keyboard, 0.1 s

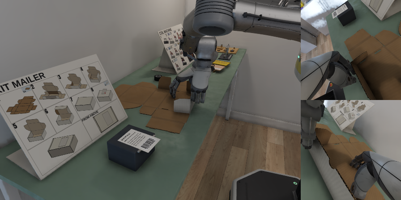R 170 485 1030, -1 100 0, -100 -1 -8, 89, tips 10 -2 133, 25 101 136, 6 104 134, -11 104 131. L 205 431 888, 14 90 40, 29 -43 86, 5, tips 17 -40 135, 26 -61 136, 7 -62 136, -11 -62 132. Base. Camera 1282, 0 45 89, 100 0 0

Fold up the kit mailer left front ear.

R> x3 L> d9 r8 s3
